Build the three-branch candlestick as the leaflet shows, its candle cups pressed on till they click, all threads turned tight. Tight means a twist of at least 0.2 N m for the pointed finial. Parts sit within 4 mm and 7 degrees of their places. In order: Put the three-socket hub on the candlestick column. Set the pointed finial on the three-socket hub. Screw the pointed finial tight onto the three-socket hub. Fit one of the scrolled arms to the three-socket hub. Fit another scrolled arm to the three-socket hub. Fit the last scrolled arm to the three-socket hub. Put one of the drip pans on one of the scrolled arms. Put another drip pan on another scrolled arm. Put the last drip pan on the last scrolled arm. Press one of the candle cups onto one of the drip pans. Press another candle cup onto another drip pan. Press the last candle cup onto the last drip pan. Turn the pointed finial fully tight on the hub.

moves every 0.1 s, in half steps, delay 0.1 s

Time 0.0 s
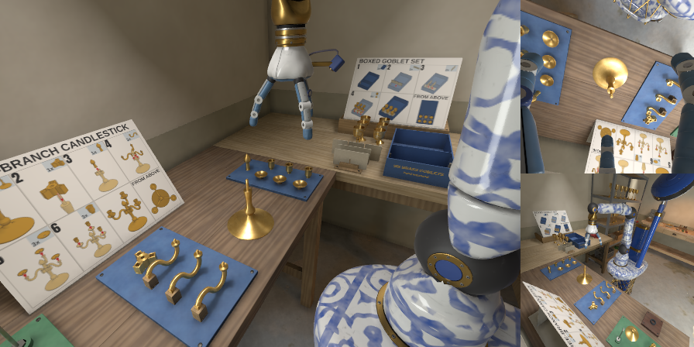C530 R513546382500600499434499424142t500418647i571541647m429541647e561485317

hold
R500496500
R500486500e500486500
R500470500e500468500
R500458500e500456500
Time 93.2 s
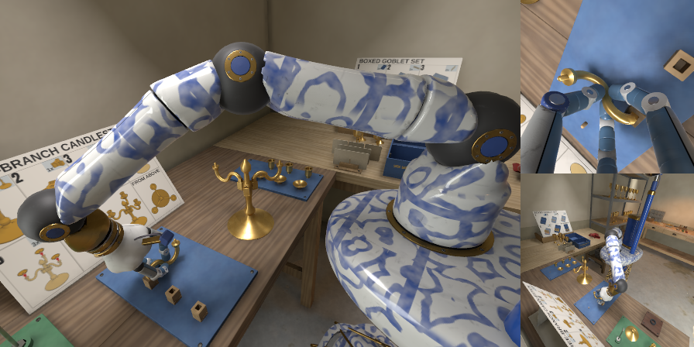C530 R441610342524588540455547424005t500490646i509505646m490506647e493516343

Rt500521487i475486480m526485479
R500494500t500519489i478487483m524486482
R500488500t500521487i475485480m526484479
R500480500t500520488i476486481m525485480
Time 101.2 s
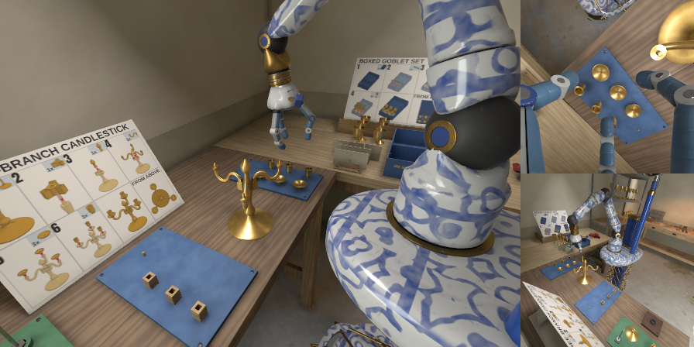C530 R519569414517598496402518512071t500456647i538522647m462522646e560462373

R537586545502432518500
R521598526499442516500
R511598512498452513500
R505588503498462510500
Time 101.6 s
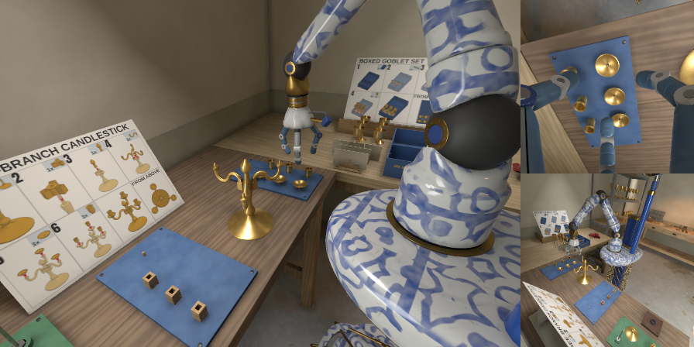C530 R526587422505600500406505467071t500456647i538522647m462522646e567467382

R501566498500472507500e507534542
R500544500501482506500
R500520500
hold
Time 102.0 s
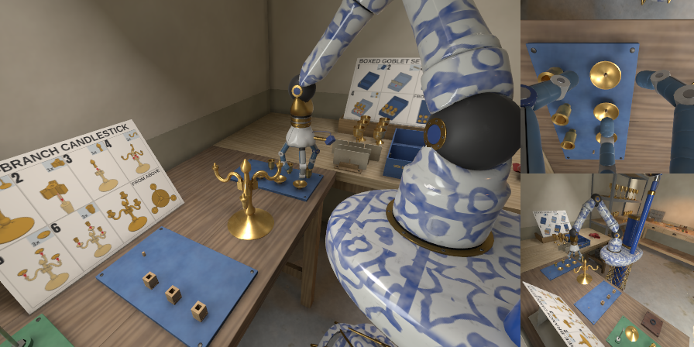C530 R526600422500600500413500451071t500456647i538522647m462522646e569474392

R500500500500500500500
hold
R500500500
R500502500t500503500i497498500m502499500
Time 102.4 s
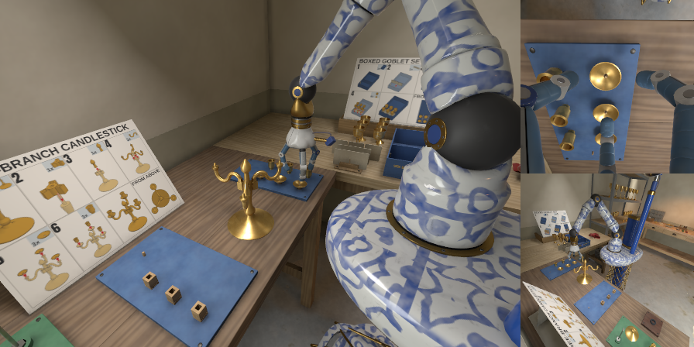C530 R526600422500600500413500451071t500456647i538522647m462522646e569474392

R502512501t500505500i496497500m504498500
R504526501t500505500i496497500
R504536501t500505500i495497500m504498500
R503542500t500505500i495497500m504497500
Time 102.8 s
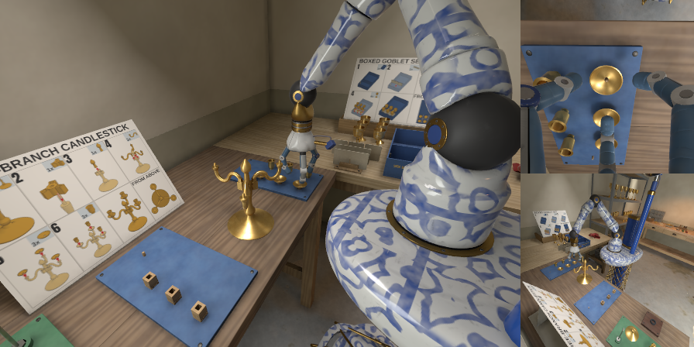C530 R526604423500600500413500451063t500461647i534520647m465520647e568476393

R502536501t500505500i495497500m504497500
R500526500t500505500i495497500m504497500
R500512500t500505500i495497500m504498500
Rt500505500i495497500m504498500
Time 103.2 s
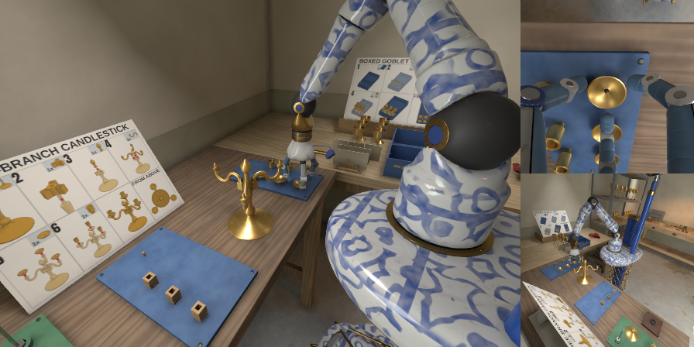C530 R527610423500600500413500451051t500467647i529516647m470517647e565480397

Rt500505500i495497500m504498500
Rt500505500i495497500m504498500
Rt500505500i495497500m504498500
Rt500499500i499500500m504498500
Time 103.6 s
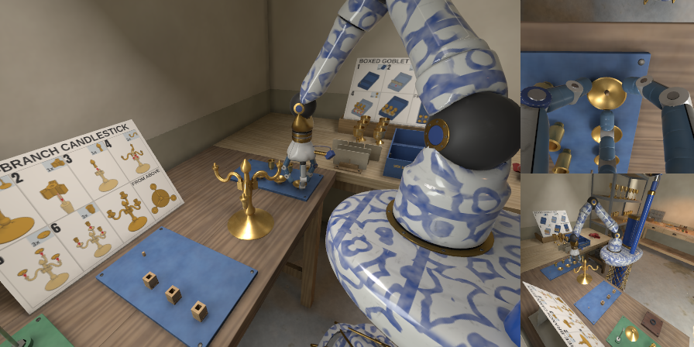C530 R527611423500600500413500451040t500473647i524513647m474515647e565480397

Rt500502499i496498498m503498499
Rt500506498i492496497m506496498
hold
Ri492496497m506496497
Rt500504499i493496498m507497498
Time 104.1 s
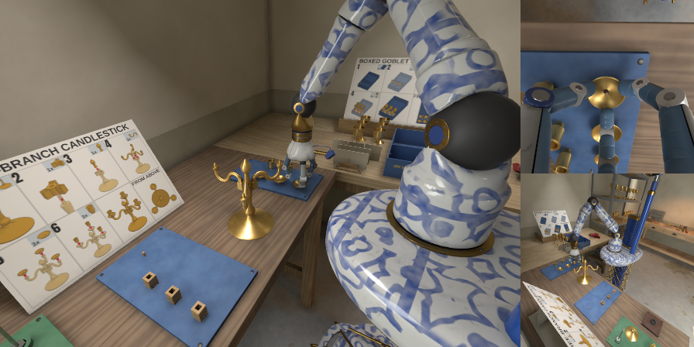C530 R527610423500600500413500451031t500477645i520511646m477512646e565480397

Rt500505498i492496497m508496497
Ri491495496m509496497
Rt500506498i490495496
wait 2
R500498500
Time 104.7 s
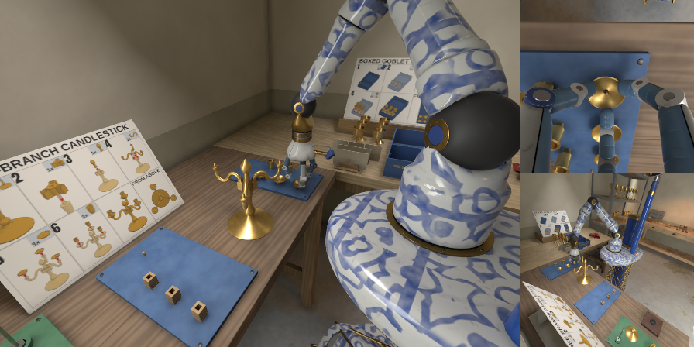C530 R527610423500600500413500451031t500478645i519511646m477512646e565480397

R500492500
R500480500t500504498i492496496m508496497
R500468500t500503499i494497497m506497498
R500452500
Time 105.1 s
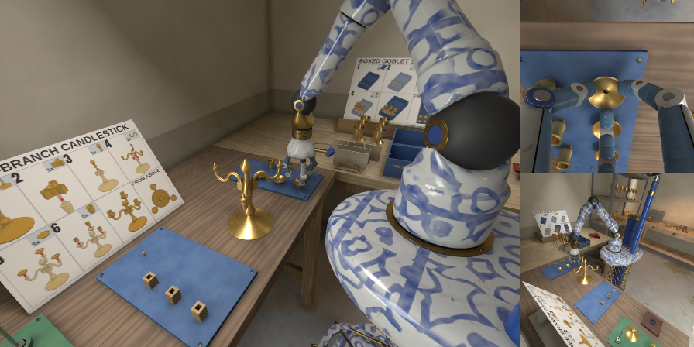C530 R527608423500600500413500451031t500478645i519511646m477512646e566479396

R500436500
R500416500m507497498
R501402498t500504498i492496497m508497497
R494398491t500505498m509496497
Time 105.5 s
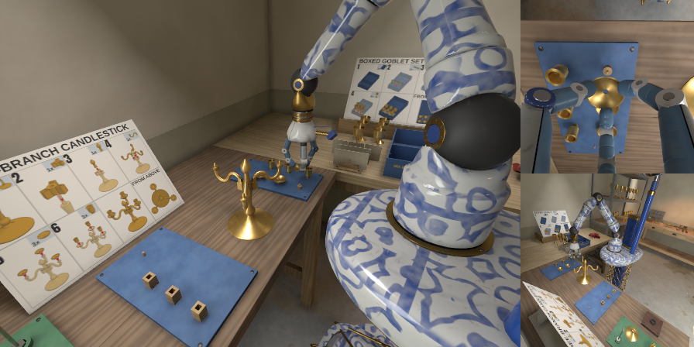C530 R527593423500600501413500451030t500477646i519511646m477512646e570472389

R487400481t500506498i491495496m509496496
R470412462
R456428445
R444450430
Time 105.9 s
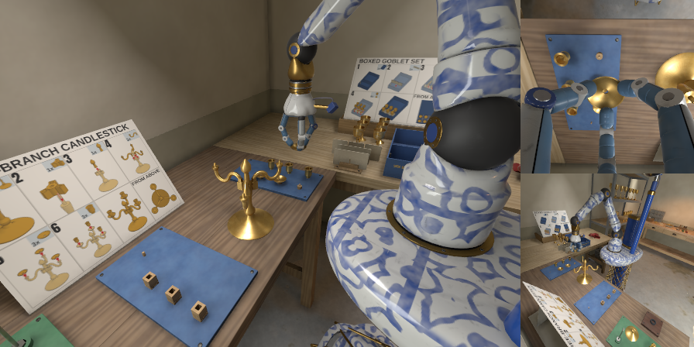C530 R522573417500600501413500451030t500478646i519511646m478512646e572462375

R439468423
R435478418e481490472
R433480417
R435482418
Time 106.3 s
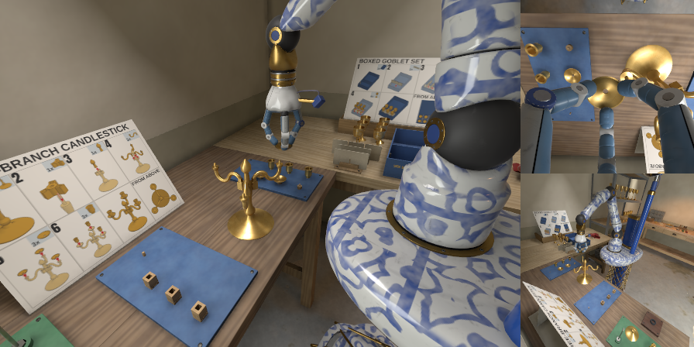C530 R510566401500600501413501451030t500478646i519511646m478512646e568458366

R435482418
R433484417499500502500
R436488417t500504498i492496496m507497497
R437498415t500505498i491495496m508496497
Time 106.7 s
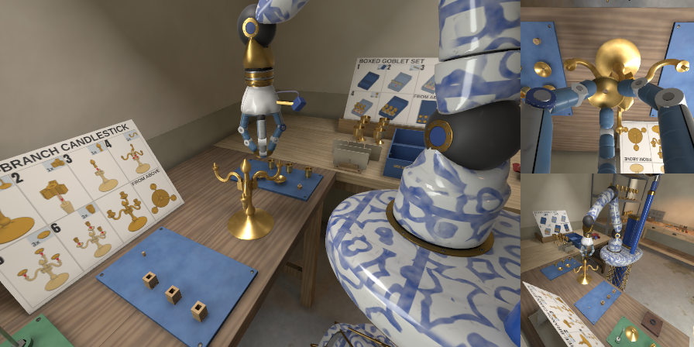C530 R496563383500600501413501451030t500478646i519511646m478512646e563457361

R440510419t500506498m509496497
R447524426
R457532439
R472530456
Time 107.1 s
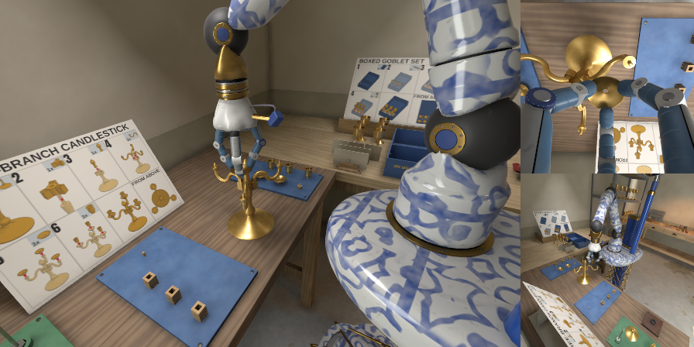C530 R485566366501600501413501451030t500478646i519511646m478512646e555459362

R482522473
R494510488t500504498i492496497m507497497
R498502496t500503499i494497498m506498498
hold
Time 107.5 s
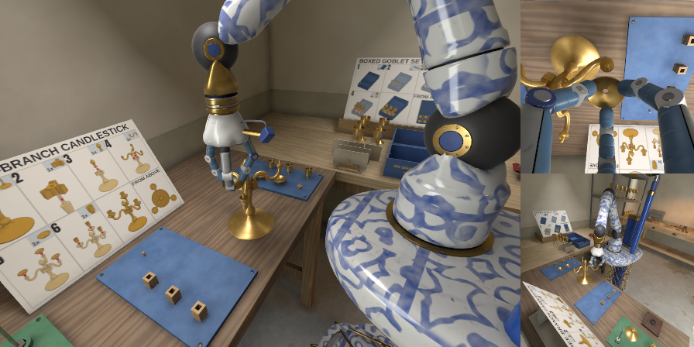C530 R482570361500600500413500451030t500478646i519511646m478512646e549461364

R500500500i494497497
R503500500
R513502492
R523504484
R526504484
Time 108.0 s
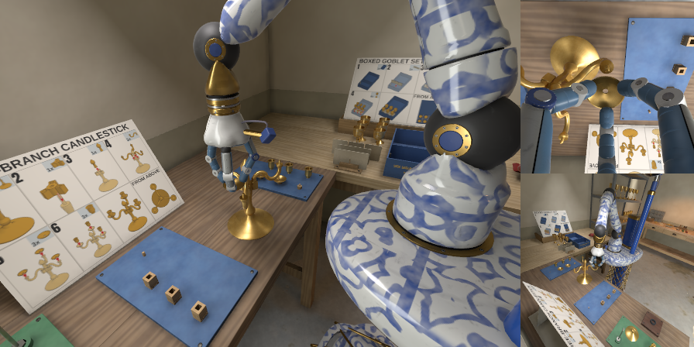C530 R483570361500600500413500451030t500478646i519511646m478512646e550461363

R522506486
R513512492
R503516495
R500516500
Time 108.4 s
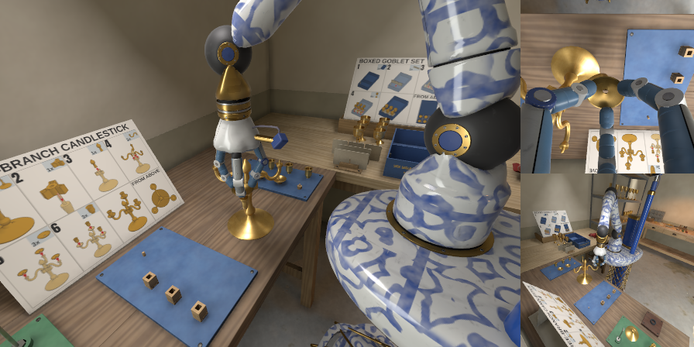C530 R487571358500600500413500451030t500478646i519511646m478512646e552459361

R499514502
R500510500
hold
hold
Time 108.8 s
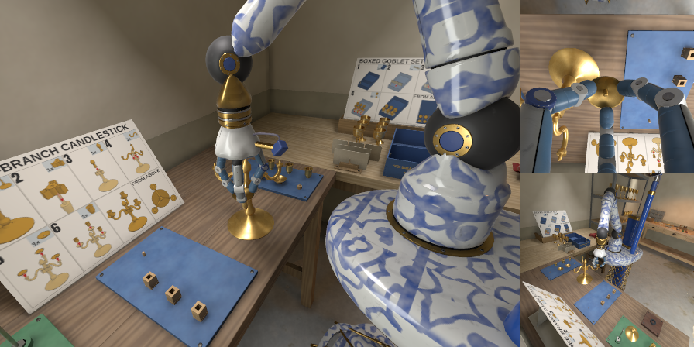C530 R487575358500600500413500451030t500478646i519511646m478512646e550460362

R500498500t500503498
Rt500497500i499500499m501501499
R500494500t500487501i510507501m491506501
R500490500t500480501i518511501m485510501
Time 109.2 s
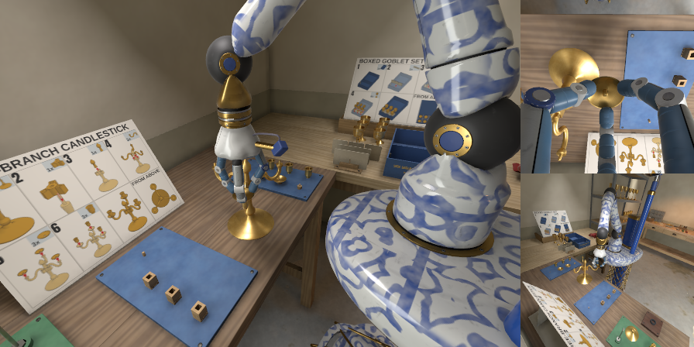C530 R487574358500600500413500451031t500476646i520511646m478512646e550460362

R500480500t500482501i518511501m485509501
R502468504
R507450517t500496500e533486484
R514442536i502501500
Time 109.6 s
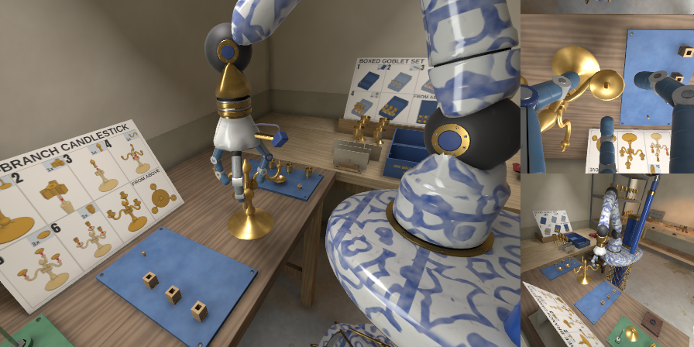C530 R487569358500600500413500451070t500457647i537522647m463521647e553459360

R522458569
R531482595
R535502607
R537510608
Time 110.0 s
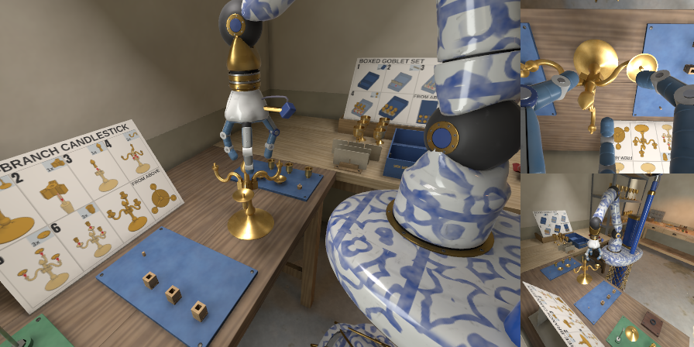C530 R492562374500600500413500451071t500456647i538522647m462522647e560457358

R537514608
R537514608
R537514608
R535514610e516524557
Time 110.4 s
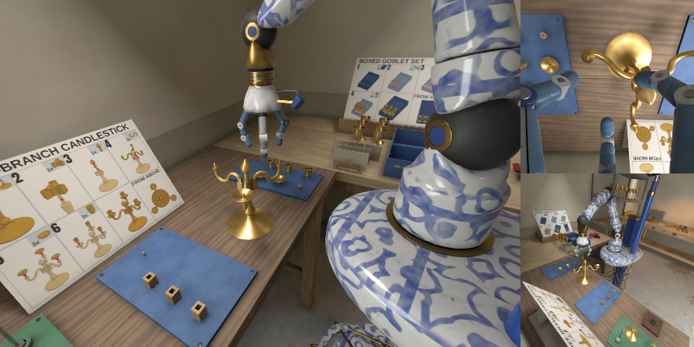C530 R499565397500600499413499450071t500456647i538522647m462522647e563459367

R535514607e517528560
R535518607
R532534601
R529554591
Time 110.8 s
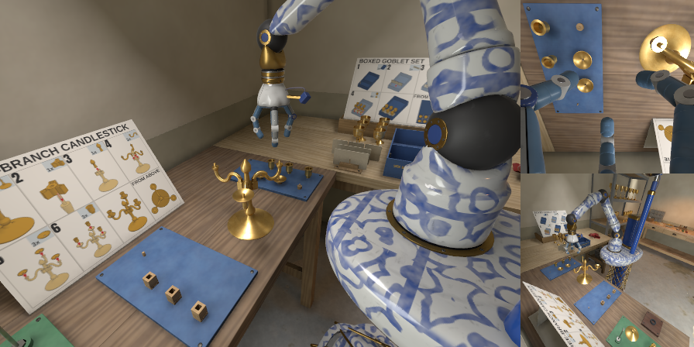C530 R506568420499600499413499450071t500456647i538522647m462522647e566465379

R522580566
R513598541
R505602518
R498592506
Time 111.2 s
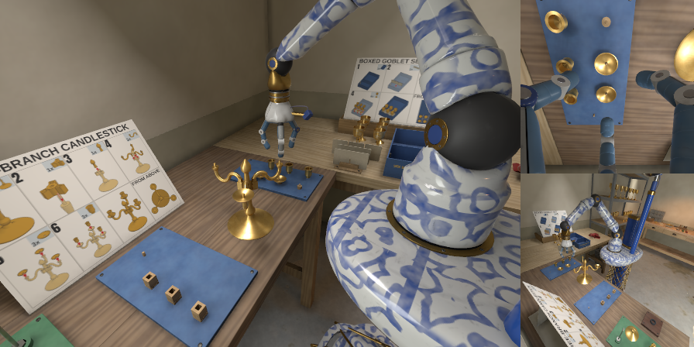C530 R511586432500600499413499451071t500456647i538522647m462522647e566475392

R498570499
R500546497
R500522497
R498508499
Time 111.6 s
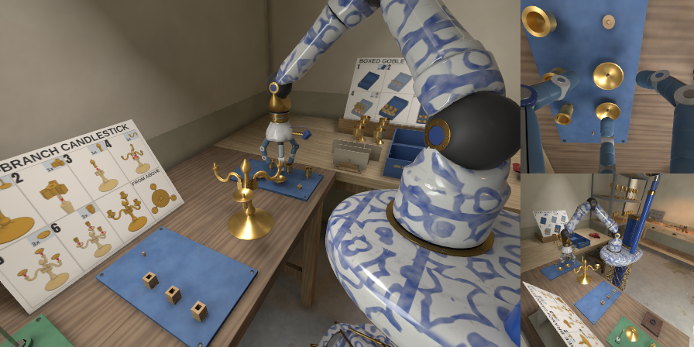C530 R511599432500600500413500451071t500456647i538522647m462522647e562482398

hold
hold
R500512500t500503500i497498500m503499500
R498526499t500505500i496497500m504497500
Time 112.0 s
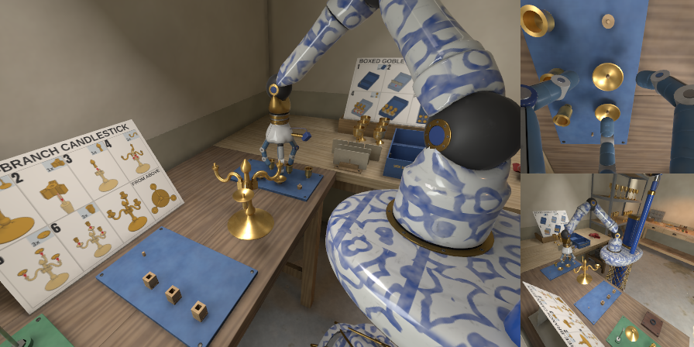C530 R510600432499600500413500451071t500456647i538522647m462522647e562482399

R498538499t500505500i496497500m504497500
R498544499t500505500i495497500m504497500
R498538499t500506500i495498500m505498500
R500528500t500506500i495498500m505498500
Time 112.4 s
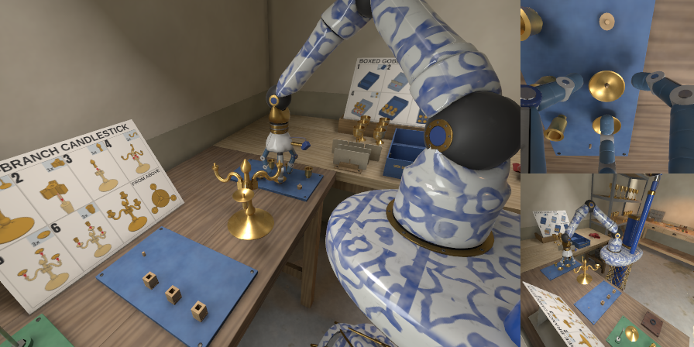C530 R510608432500600500413500451060t500462647i533519647m467519647e559486401

Rt500506500i495497500m505498500
Rt500506500i495497500m505497500
R500500500t500506500i495497500m505497500
Rt500506500i495497500m505497500
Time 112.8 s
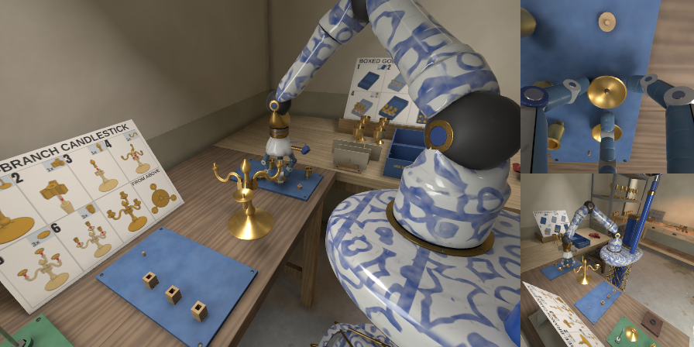C530 R510610432500600500413500451046t500470647i527516647m473516647e558488402

Rt500506500i495497500m505497500
Rt500503500i495497500m505497500
Rt500502499i497498499m503498499
Rt500507498i492495497m508495497
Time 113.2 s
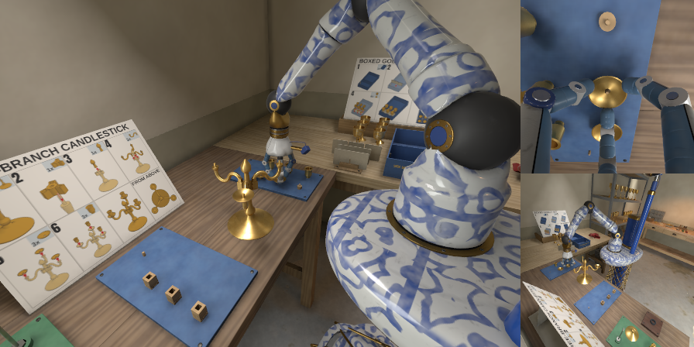C530 R510610432499600500413500451037t500475647i523513647m477514647e558488402

Rt500508497i490494496m509494496
Rt500508497i490495496m509495496
Rt500507497i490495496m510495496
hold
